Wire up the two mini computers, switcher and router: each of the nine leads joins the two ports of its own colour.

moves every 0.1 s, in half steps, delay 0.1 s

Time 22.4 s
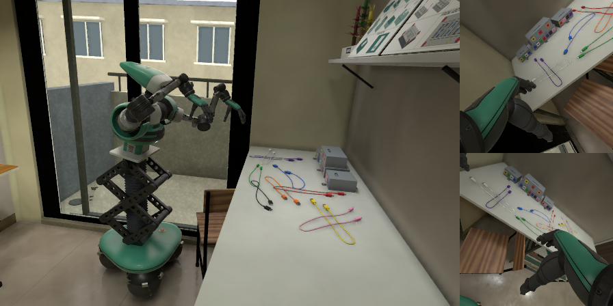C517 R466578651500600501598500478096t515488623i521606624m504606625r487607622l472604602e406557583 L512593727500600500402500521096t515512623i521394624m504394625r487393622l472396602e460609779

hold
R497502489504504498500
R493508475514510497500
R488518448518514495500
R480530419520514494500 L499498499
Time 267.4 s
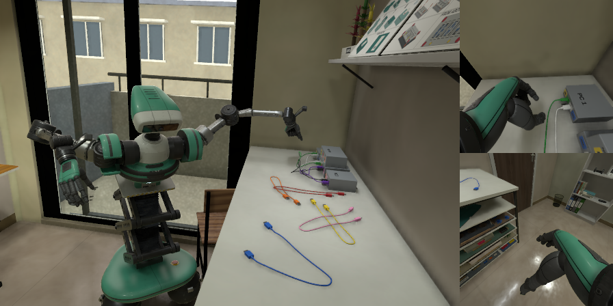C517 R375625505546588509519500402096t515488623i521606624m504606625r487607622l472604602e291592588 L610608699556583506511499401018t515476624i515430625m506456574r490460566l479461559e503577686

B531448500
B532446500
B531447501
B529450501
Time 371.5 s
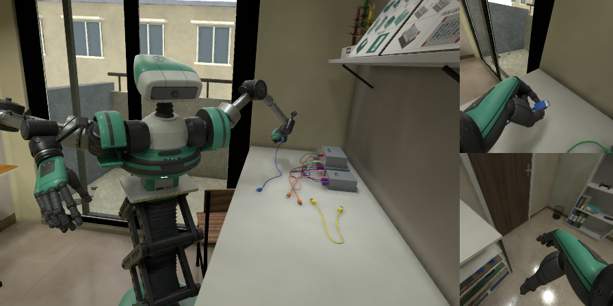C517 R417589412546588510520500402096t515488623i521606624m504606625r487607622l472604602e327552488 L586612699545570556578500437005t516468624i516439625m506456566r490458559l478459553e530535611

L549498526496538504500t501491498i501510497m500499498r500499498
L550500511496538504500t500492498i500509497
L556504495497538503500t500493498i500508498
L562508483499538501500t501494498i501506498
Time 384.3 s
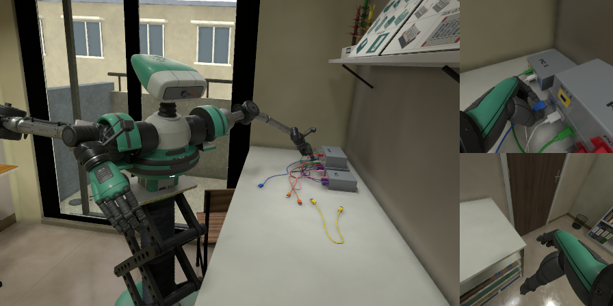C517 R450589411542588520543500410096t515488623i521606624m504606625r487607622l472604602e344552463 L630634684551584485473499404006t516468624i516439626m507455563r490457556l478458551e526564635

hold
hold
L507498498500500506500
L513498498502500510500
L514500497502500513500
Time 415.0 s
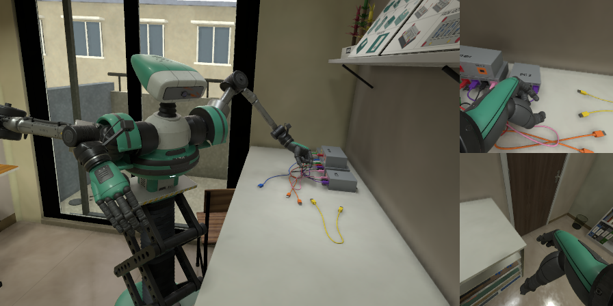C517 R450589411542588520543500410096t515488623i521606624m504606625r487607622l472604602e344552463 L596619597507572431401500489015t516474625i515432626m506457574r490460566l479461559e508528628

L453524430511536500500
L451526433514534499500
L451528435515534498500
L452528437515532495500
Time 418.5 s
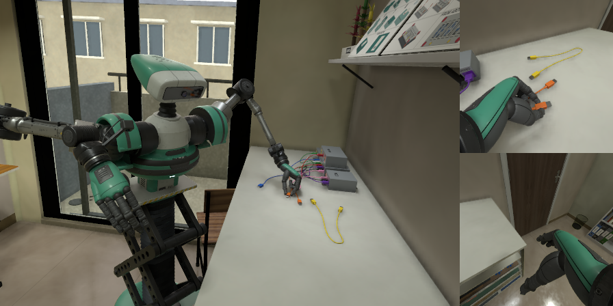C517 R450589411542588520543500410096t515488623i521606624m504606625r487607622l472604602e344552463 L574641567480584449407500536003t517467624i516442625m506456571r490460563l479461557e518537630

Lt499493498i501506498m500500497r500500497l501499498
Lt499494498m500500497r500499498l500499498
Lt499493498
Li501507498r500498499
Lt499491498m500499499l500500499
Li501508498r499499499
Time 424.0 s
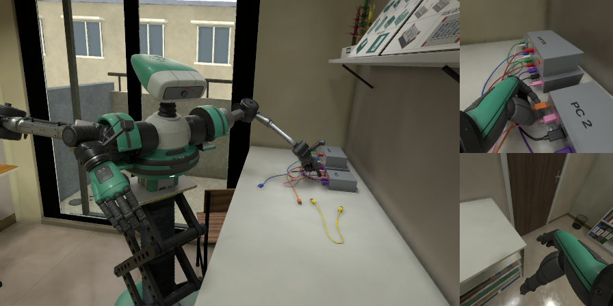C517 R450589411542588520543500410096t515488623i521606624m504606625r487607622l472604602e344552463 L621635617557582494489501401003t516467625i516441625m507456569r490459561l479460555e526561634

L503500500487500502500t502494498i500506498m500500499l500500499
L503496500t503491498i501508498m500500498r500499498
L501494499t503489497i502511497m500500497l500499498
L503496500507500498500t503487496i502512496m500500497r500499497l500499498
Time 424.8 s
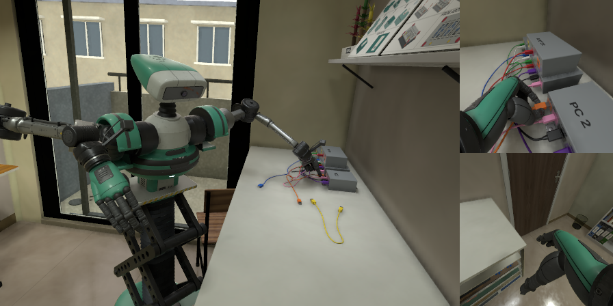C517 R450589411542588520543500410096t515488623i521606624m504606625r487607622l472604602e344552463 L622634617557582495489502401002t516466624i516442625m507456564r490458557l478458552e527561634

L503500500497500500500
L504500498497500500500i503516494
hold
hold
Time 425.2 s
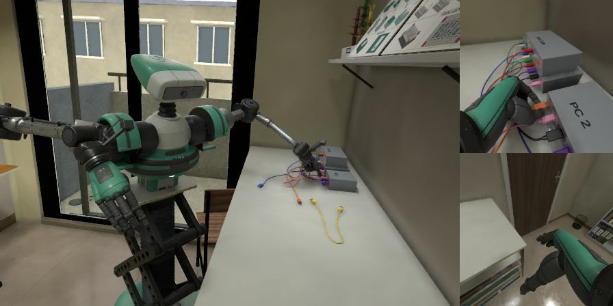C517 R450589411542588520543500410096t515488623i521606624m504606625r487607622l472604602e344552463 L622635617557582494489500401003t516466624i516442625m507455563r489457556l478458551e526561634

L507500498t504475490i504524489
L510500498500498500500t505470487i505528486
L510500495500496500500t505469486i505529485
L508500494500494500500
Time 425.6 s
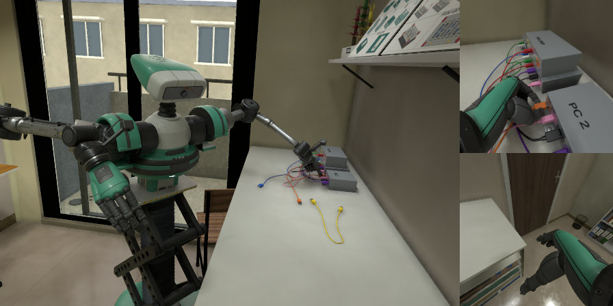C517 R450589412542588520543500410096t515488623i521606624m504606625r487607622l472604602e344552463 L622634617556582494489500401002t516465624i517442625m507455563r489457556l478458551e527562634

L510502493499492499500
L511502491499490499500
L515500490500490500500
L518502489500492500500
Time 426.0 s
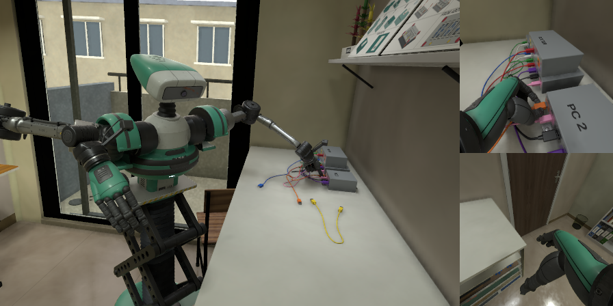C517 R450589412542588520543500410096t515488623i521606624m504606625r487607622l472604602e344552463 L623634616557582497495500400001t515465624i516442625m507455563r489457556l478458551e529564633

L518504489t507471487m500500499
L518508492
L515506495
L515502495
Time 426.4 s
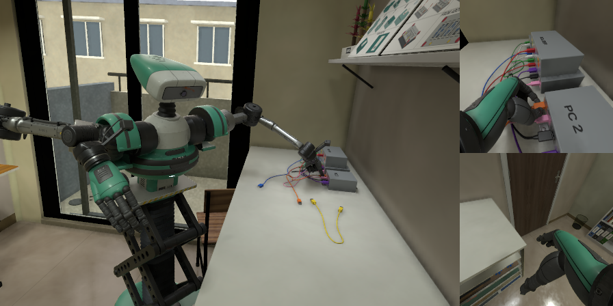C517 R450589412542588520543500410096t515488623i521606624m504606625r487607622l472604602e344552463 L624634616557582500500500400001t514464624i516441626m507455563r489457556l478458551e531566631

hold
L515502492t509473488
hold
hold
L507502498499504499500t506486495i503516494
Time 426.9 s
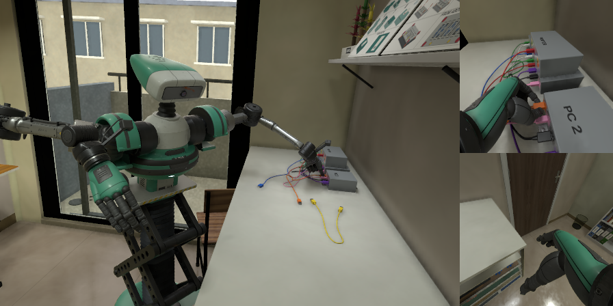C517 R450589412542588520543500410096t515488623i521606624m504606625r487607622l472604602e344552463 L625634616557583500500500400001t513463624i516441626m507455562r489457556l478458551e531566631

L500500503499506499500t500499500i500501500
L499498504500510500500t500501500i500499500
L500498503500512500500t500501500i500499500e483492512
L500498503500510500500t501502500i500499500
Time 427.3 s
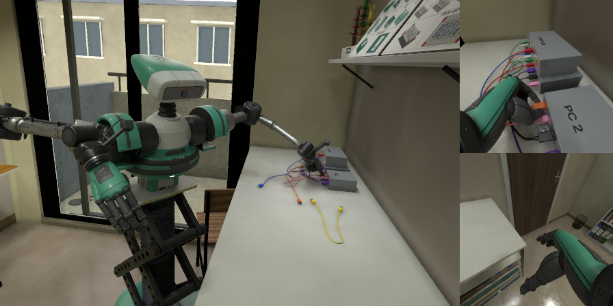C517 R450589411542588520543500410096t515488623i521606624m504606625r487607622l472604602e344552463 L625634616557582497495500400003t513465624i515439626m507455562r489457556l478458551e529564632

L500494503t500502500i499498500
L497482503500504500500t500503499i499497499
L494468503500504500500t500502499
L480442504i500499500m500500501r500500501l500500501
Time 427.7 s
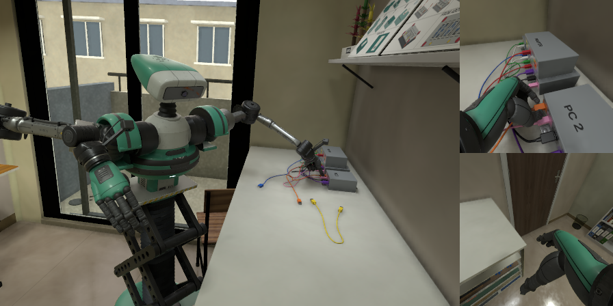C517 R450589411542588520543500410096t515488623i521606624m504606625r487607622l472604602e344552463 L624632616556582494490500400007t513468624i515437626m507455562r489457556l478458551e527563634

L465422503500502500500t501501500m500501505r500501502l501502503
L453430492500512500500t501501501m500501504r500502506l501503505
L450454478500522500500t501505501i500497500m499501507r500501504l500501504e444468522
L459476465500530500500l500500503
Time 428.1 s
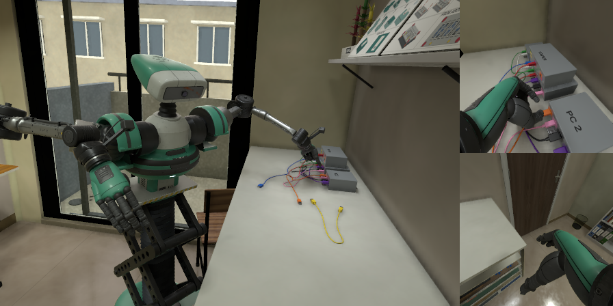C517 R450589411542588520543500410096t515488623i521606624m504606625r487607622l472604602e344552463 L618619616556582492486500401009t514470623i515435626m507456566r490459559l478460554e519555638

L473488456500534500500m500499504r500500502
L481494450500536500500t501501500m500500502l501500502
L482496448500536500500m500500502r500500502
L483496451501536501500m500500502r500500502
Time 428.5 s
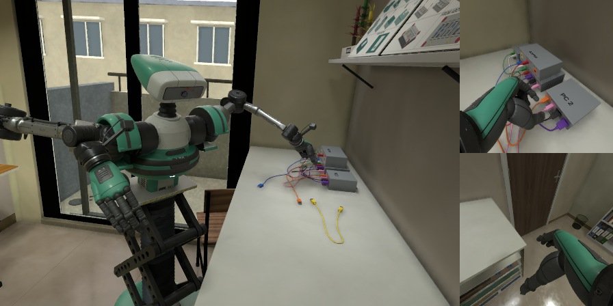C517 R450589411542588520543500410096t515488623i521606624m504606625r487607622l472604602e344552463 L610615606553582479462500407015t514474624i515432626m506456571r490459563l478460558e510551641

L483496451501538501500m500500502r500500502l500501501
L482498448500538500500m500500502
L481498450500536500500r500501501e483498506
L480498451499536501500r500501501e483500506
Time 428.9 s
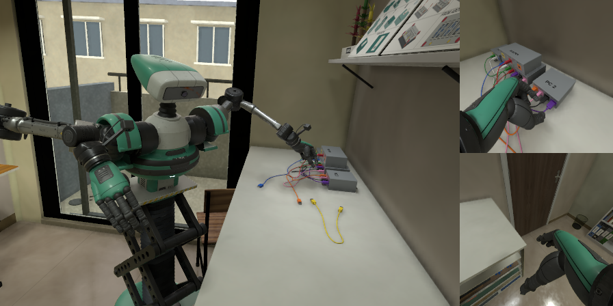C517 R450589411542588520543500410096t515488623i521606624m504606625r487607622l472604602e344552463 L606615595545583466438501421015t515474624i515432626m506457574r490459565l478461559e506549641

L477500451499536501500l501500500
L473504450500538500500
L471508452500538500500
L471514452500536500500
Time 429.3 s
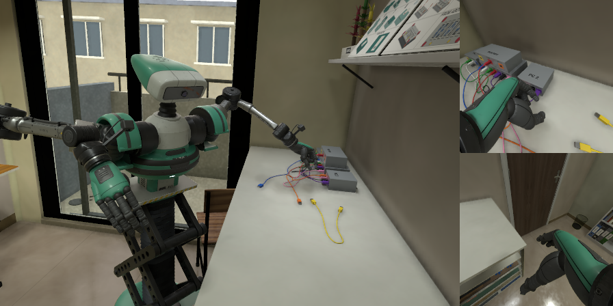C517 R450589411542588520543500410096t515488623i521606624m504606625r487607622l472604602e344552463 L601615584533583455419500441015t515474624i515432626m506456574r490460566l479461559e503548642

L470520450500536500500
L467526450500536500500
L467528450500536500500
L467532450500538500500
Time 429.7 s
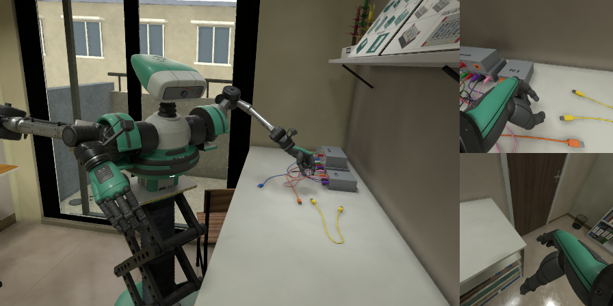C517 R450589411542588520543500410096t515488623i521606624m504606625r487607622l472604602e344552463 L594619573520583448406500465015t515474624i515432626m506456574r490460566l479461559e503547642

L464534450501538501500
L463538449501536501500
L464536453500534500500
L479522472500522500500
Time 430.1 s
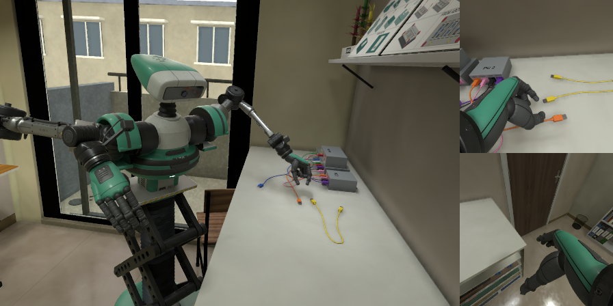C517 R450589411542588520543500410096t515488623i521606624m504606625r487607622l472604602e344552463 L585627562504584446400500492015t515474624i515432626m506456574r490460566l479461559e508548640

L494508492
hold
hold
L500498500
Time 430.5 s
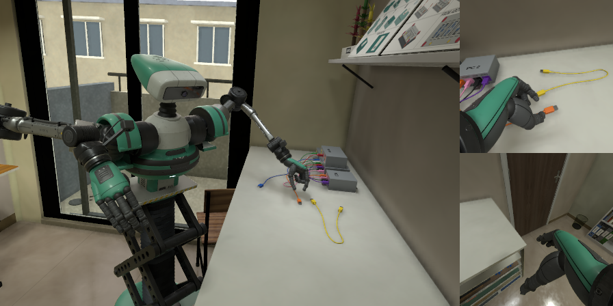C517 R450589411542588520543500410096t515488623i521606624m504606625r487607622l472604602e344552463 L582630558499584446400500502015t515474624i515432626m506456574r490460566l479461559e510548640

hold
hold
L501498499
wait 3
L500518492
L499536483
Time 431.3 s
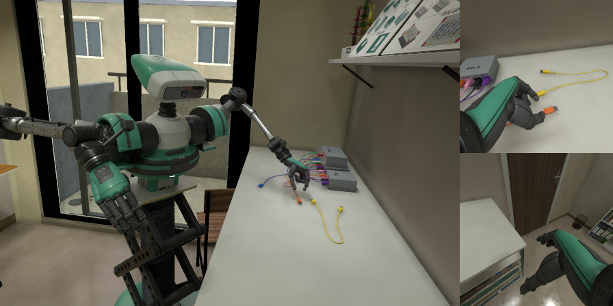C517 R450589411542588520543500410096t515488623i521606624m504606625r487607622l472604602e344552463 L583630558499584446400500502015t515474624i515432626m506456574r490460566l479461559e510548640

L499538480
L499534483
L499526486
L498520487
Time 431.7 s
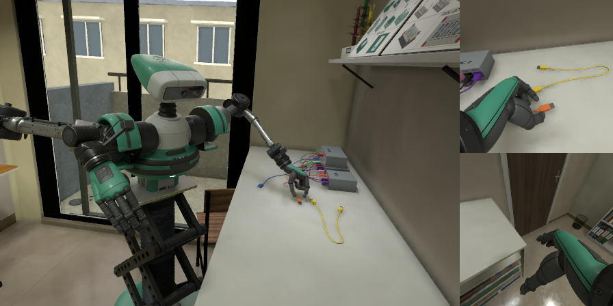C517 R450589411542588520543500410096t515488623i521606624m504606625r487607622l472604602e344552463 L582636554499584446400500502015t515474624i515432626m506456574r490460566l479461559e515557640

L498514490
L500510494
hold
hold
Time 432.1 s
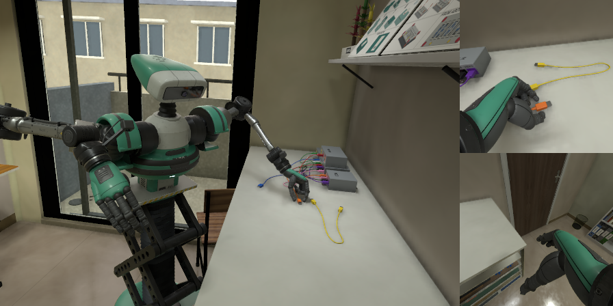C517 R450589411542588520543500410096t515488623i521606624m504606625r487607622l472604602e344552463 L582641552499584445400500502015t515474624i515432626m506456574r490460566l479461559e517560640

L500502500t500498501i500504500
Lt499496501i500506500
Lt499495500i500506500
L500502500t499494500i500506500
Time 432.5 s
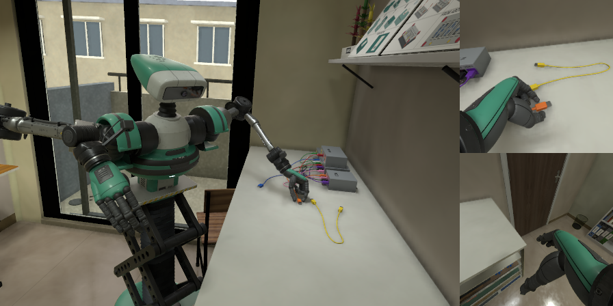C517 R450589411542588520543500410096t515488623i521606624m504606625r487607622l472604602e344552463 L582641552499584445400500502012t516473625i515435626m506456574r490460566l479461559e517560640

Lt499496499i500503499
Lt499492498i501507498m500500499r500500499l500500499
Lt500487496i502511496m500500497r500500497l500500497
Lt500487496i502511496l501500497
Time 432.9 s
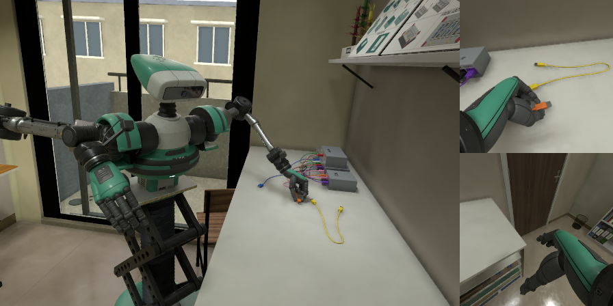C517 R450589411542588520543500410096t515488623i521606624m504606625r487607622l472604602e344552463 L582641552499584446400500502004t516468624i516442625m506456574r490460565l479461559e517560640

Lm500500497r500500497
L500498500t499492498i501507498m500500497r500500497l501499498
L500492500t499495499i500504499m500500497l500500498
L502484507500498500500m500500497r500499497l500500498
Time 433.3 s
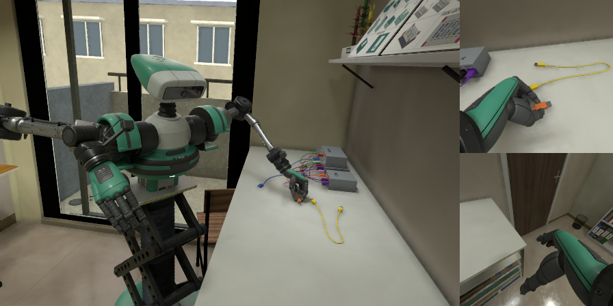C517 R450589411542588520543500410096t515488623i521606624m504606625r487607622l472604602e344552463 L582641552499584446400500502003t516467624i516442625m507456570r490460561l479460555e517560640

L502476542503486500500m500500497l500499498
L502472578507472498500l500499499
L504466593508466500500
L505462589509464503500i501506499r500499500e440464509
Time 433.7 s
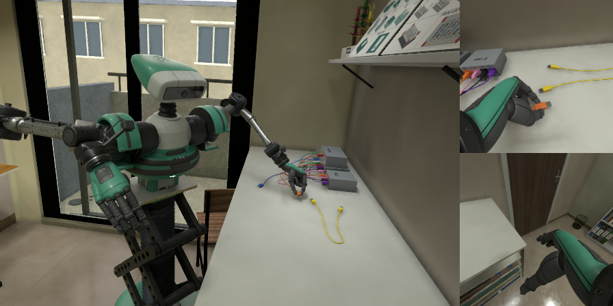C517 R450589411542588520543500410096t515488623i521606624m504606625r487607622l472604602e344552463 L583635563507586449401501488004t515467624i516441625m507456567r490459559l478460553e510555642

L506458579510464504500t501493498i501507498e446466505
L506452571509464503500t501492498i501508498m500500499r500499499l500499499
L505448559507464504500m500499498r500499498
L505444551507464504500
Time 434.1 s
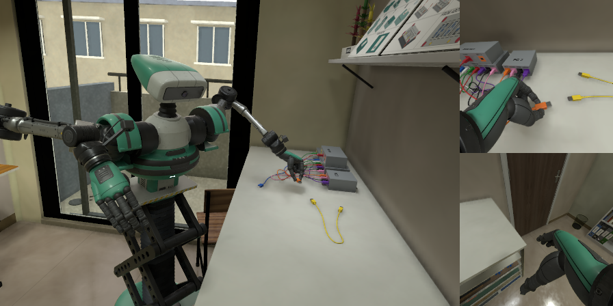C517 R450589411542588520543500410096t515488623i521606624m504606625r487607622l472604602e344553463 L585626580518589458408501461003t516467624i516442626m507456566r490458558l478459553e498548643

L504440537506464503500
L505432527504464504500t501494499i501506498
L505420518504464504500t501495499i501505498m500501501r500500501
L506408511504464504500i501504499m500501502l501501501e507500501
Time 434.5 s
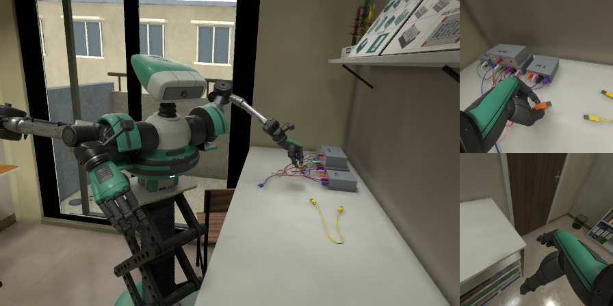C517 R450589411542588520543500410096t515488623i521606624m504606625r487607622l472604602e344553463 L586612588526591467422500438004t516467625i516442626m507455565r490458557l478459552e493542642

L507404507504464504500t500496499i500503499m500501503r500501502l501501502e523518505
L509410511502464504500r500501503l501501502e531510499
L516440523500464503500t500497499m500500502l500501502e532498492
L524472539500464500500m500500502r500500502
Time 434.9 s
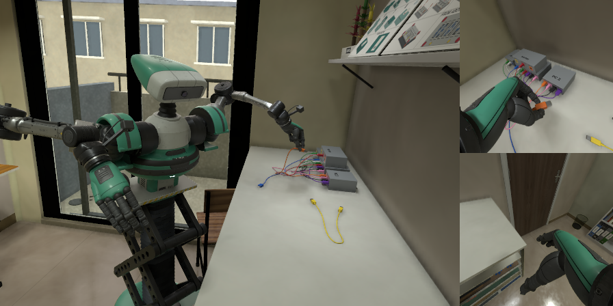C517 R450589411542588520543500410096t515488623i521606624m504606625r487607622l472604602e344552463 L587592591531592477441500419004t516467625i516441626m507456568r490459560l479460554e496543642

L533498561497468497500l500500501
L541510582497472494500t501495499i501505499
L543516592498476493500
L543520592497480492500i501506498m500500499r500500499l501500499
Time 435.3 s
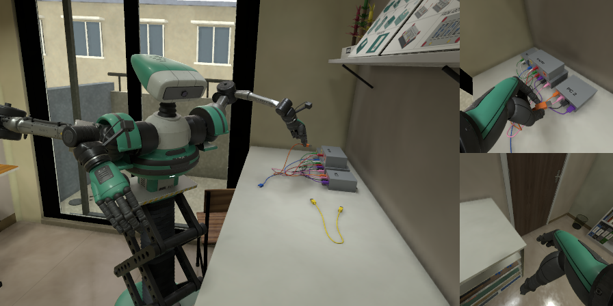C517 R450589411542588520543500410096t515488623i521606624m504606625r487607622l472604602e344552463 L595592606538591484462500408004t516467625i516441626m507456569r490459562l478460556e499541640

L545522590498484490500t500495499i501505498e500512506
L546524589498484490500e507516507
L549528586498484490500t500495499i500504499e516514504
L550532582498484487500t500494499i500505499e521516501
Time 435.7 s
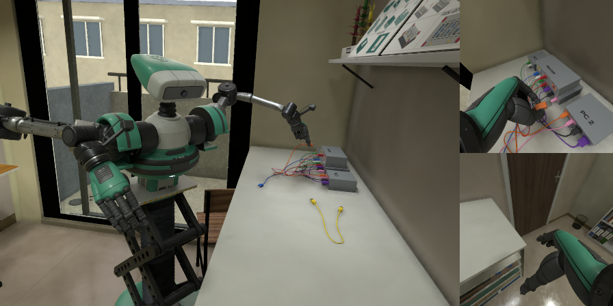C517 R450589411542588520543500410096t515488623i521606624m504606625r487607622l472604602e344552463 L605597625545588487474499403004t516468625i516442625m507456568r490459561l479460555e499543641

L554542572498484487500t500494498m500500499e534512493
L555556559500484489500t500495498
L549574535500486489500t500497499i501504499
L540586513500490492500i500503499m500500501l500500501
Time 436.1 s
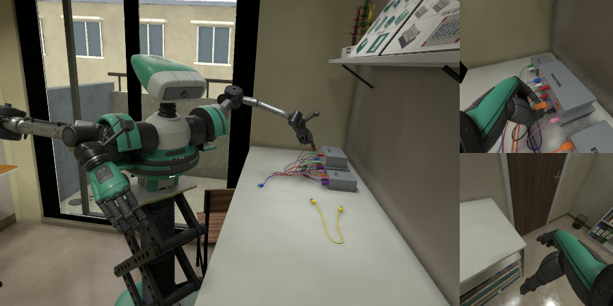C517 R450589411542588520543500410096t515488623i521606624m504606625r487607622l472604602e344553463 L617607640554584492485500401003t516467624i516441626m507456568r490459561l479460555e506546640

L524568500m500500502r500500501
L511540497
L503516497l500500501
hold
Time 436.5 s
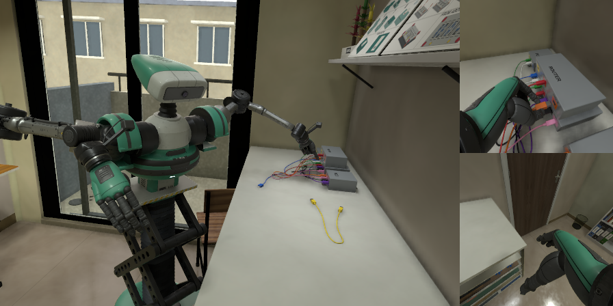C517 R450589411542588520543500410096t515488623i521606624m504606625r487607622l472604602e344553463 L622619641556582493488500401004t516468625i516441626m507456569r490459562l479460556e514551639

Li501504498
hold
Lt500495499i501505499
L507500501500504500500l500500499
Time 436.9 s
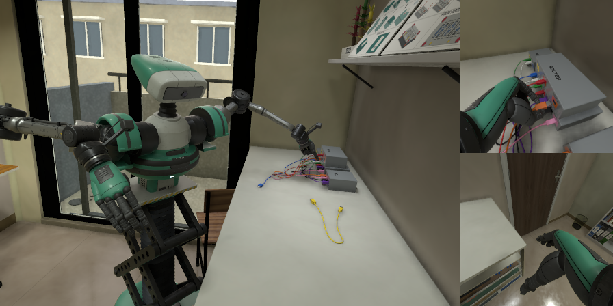C517 R450589411542588520543500410096t515488623i521606624m504606625r487607622l472604602e344553463 L622620641556582493488500401004t516468625i516442625m507456570r490459562l479460556e515551639

L514498502500508500500t500494499i501506499m500500499r499500499
L513498501500508500500t500495499i501505498
L507498498
L504500498
